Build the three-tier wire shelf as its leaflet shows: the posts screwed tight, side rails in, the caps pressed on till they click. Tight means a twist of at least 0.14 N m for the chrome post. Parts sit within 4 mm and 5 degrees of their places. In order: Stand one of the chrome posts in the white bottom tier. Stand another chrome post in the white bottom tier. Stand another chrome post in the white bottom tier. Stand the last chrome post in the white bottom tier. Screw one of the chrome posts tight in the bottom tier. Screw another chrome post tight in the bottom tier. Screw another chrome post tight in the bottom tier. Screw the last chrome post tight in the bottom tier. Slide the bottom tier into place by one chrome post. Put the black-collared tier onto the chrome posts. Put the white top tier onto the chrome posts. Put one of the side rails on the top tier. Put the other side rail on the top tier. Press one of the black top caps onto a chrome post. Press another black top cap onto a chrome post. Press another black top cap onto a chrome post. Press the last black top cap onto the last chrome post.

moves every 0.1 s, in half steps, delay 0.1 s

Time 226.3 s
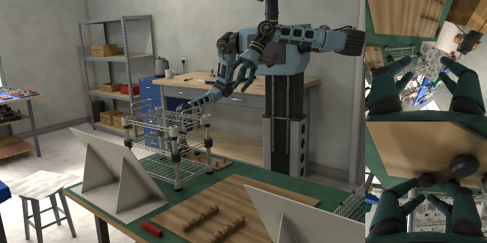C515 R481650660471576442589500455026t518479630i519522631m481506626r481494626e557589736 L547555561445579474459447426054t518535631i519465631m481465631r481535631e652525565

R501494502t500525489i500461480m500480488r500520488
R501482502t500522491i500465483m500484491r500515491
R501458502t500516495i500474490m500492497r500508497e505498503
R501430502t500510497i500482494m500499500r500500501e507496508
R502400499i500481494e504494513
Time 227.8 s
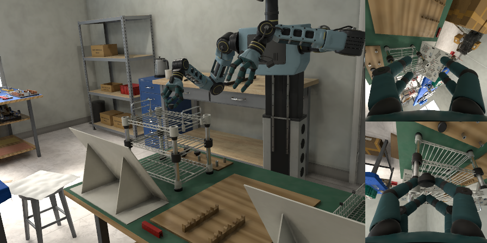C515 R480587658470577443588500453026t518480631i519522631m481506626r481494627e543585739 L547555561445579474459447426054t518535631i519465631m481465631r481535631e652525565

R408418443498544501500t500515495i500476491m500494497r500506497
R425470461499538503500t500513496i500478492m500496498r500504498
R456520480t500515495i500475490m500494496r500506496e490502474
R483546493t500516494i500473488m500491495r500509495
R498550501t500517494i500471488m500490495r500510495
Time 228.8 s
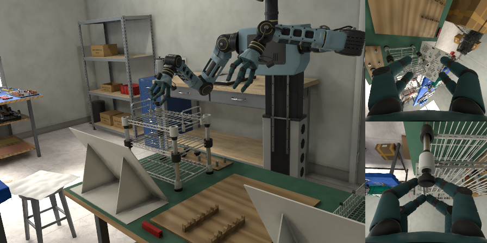C515 R464583649457576452575500434027t518479631i519522631m481507627r481493627e527582728 L547555561445579474459447426054t518535631i519465631m481465631r481535631e652525565

Ri499484495
hold
hold
R504498499
Ri499485495m500501500
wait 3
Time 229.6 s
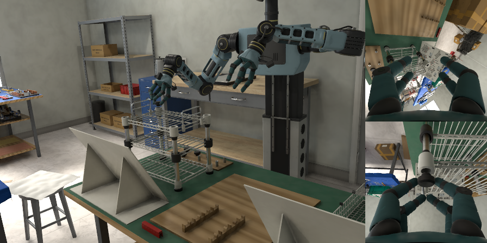C515 R465583649457576452575500434027t518479631i519522631m481508627r481492627e527582728 L547555561445579474459447426054t518535631i519465631m481465631r481535631e652525565

R503500501
R503506501
R502510499
R502512499
R503512501
R503512501
R503512501
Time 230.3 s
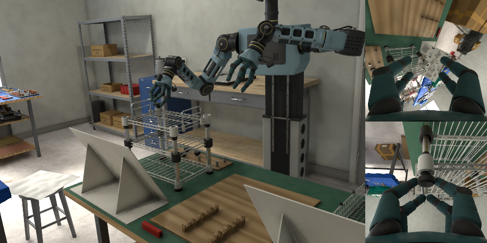C515 R465585649457576452575500434027t518479631i519522631m481508627r481492627e528582728 L547555561445579474459447426054t518535631i519465631m481465631r481535631e652525565

R503512501i499485495r500499500
R503514501i499485495
R503514501i499485495
R503512501i499485495
R503512501t501511497i499484495m500498500r500502500
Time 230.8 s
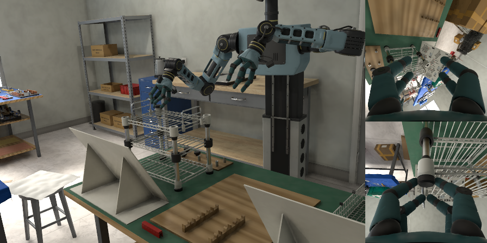C515 R465587649457576451575500434027t518479631i519522631m481508627r481491627e529583729 L547555561445579474459447426054t518535631i519465631m481465631r481535631e652525565

R502514499t501513496i499481494m500496499r500504499
R500518500t501515495i499478492m500493497r500507497
Rt501516494i499476491m500492496r500508496
R500500500500500500500t501518494i499474490m500490495r500510495
Rt500519493i500473489m500490495r500510495
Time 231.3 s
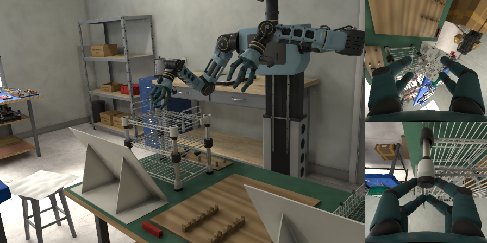C515 R465588649457576451575500434026t518479631i519522631m481506627r481494627e529583729 L547555561445579474459447426054t518535631i519465631m481465631r481535631e652525565

hold
hold
hold
hold
R503496501499500498500
R503492501
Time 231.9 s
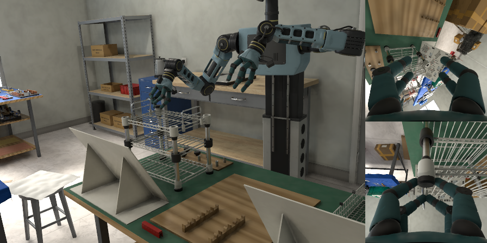C515 R465588649457576452575500434026t518479631i519522631m481506626r481494626e529583729 L547555561445579474459447426054t518535631i519465631m481465631r481535631e652525565

R503490501
Rt501513496i500480493m500497499r500503499
Rt500515495i500477491m500494497r500506497
Rt500516494i500474490m500492496r500508496
Rt500518493i500472488m500490494r500510494
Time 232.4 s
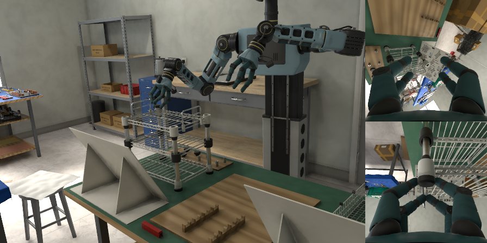C515 R464587649458576451575499434026t519479631i519522631m481506627r481494627e528583729 L547555561445579474459447426054t518535631i519465631m481465631r481535631e652525565

Rm500490495
Rr500510495
Rm500490495
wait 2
R504498501t500509497i500485495m500495497r500505497
Rt500501500i500501500m500501500r500500499
Rt500498500i500502500m500502500r500498500
Rt500496500i500504500m500504500r500496500
R503494501t500493500i500507500m500513502r500487502
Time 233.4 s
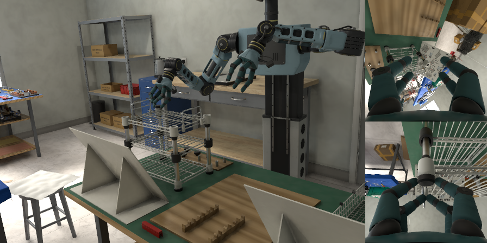C515 R465587649457576451575499434030t518477631i519524631m481507627r481492626e528583729 L547555561445579474459447426054t518535631i519465631m481465631r481535631e652525565

R503490501t500492500m500516504r500485504
R503476501t500497500i500502500m500515504r500485504
R505460503500498500500i500499500m500511503r500489503
R519440513504488499500t500502500
R536434526508472498500
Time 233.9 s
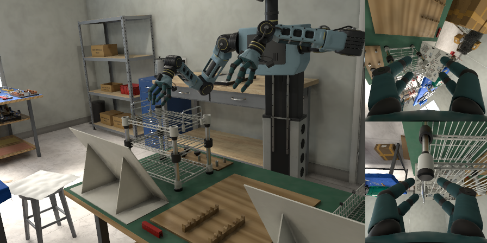C515 R465583649458576451575500434041t518471631i519529631m481524631r481476631e527582729 L547555561445579474459447426054t518535631i519465631m481465631r481535631e652525565

R563472547511450496500m500502500r500498500e505488536
R587524563515434495500e543500558
R601572573517426495500m500501500r500499500e577510572
R605600574517426493500
R602616568515430493500
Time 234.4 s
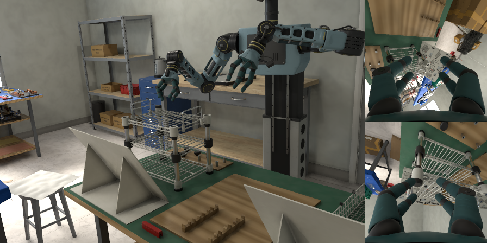C515 R479584659478581446594502465039t518472631i519528631m481527631r481473631e530580736 L547555561445579474459447426054t518535631i519465631m481465631r481535631e652525565

R593628561513438494500
R579638544511448494500
R565648526509460495500e561500527
R545654503507474496500e543508503
R527656485e531518484
